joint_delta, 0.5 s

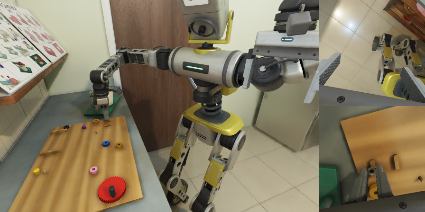R joints 88 83 -99 119 -96 80 -118, 346 -360 40, 0 0 -100, 43 90 0, 15. L joints 28 120 18 134 -36 101 -133, 195 281 309, 0 0 -100, 0 -100 0, 110. Torso joints 390. Base. Camera 613 359 441, -59 -67 -44, -74 67 -3

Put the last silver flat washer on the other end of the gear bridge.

R569647577509567627437497 L498506506492506504496500 T495
